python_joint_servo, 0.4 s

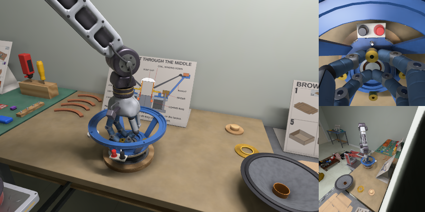R joints 45 15 124 0 41 -136, 606 -300 101, 0 1 -100, -1 100 1, 15, tips 18 -15 146, 18 16 146, -18 6 145, -18 -5 146. Torso joints 330. Base. Camera 109 -533 488, 87 21 -45, 26 -96 5
arm.servo_j([0.788, 0.261, 2.166, 0.003, 0.721, -2.368])
arm.gripper.move(0.015)
arm.move_thumb(0.018, -0.015, 0.146)
arm.move_index(0.018, 0.016, 0.146)
arm.move_middle(-0.018, 0.006, 0.145)
arm.move_ring(-0.018, -0.005, 0.146)
torso.move(0.330)
base.move(0.000, 0.000, 0.000)

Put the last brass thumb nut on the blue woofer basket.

arm.servo_j([0.804, 0.259, 2.206, -0.006, 0.675, -2.369])
arm.gripper.move(0.000)
arm.move_thumb(0.018, -0.004, 0.142)
arm.move_index(0.018, 0.001, 0.140)
arm.move_middle(-0.018, -0.008, 0.138)
arm.move_ring(-0.018, 0.009, 0.139)
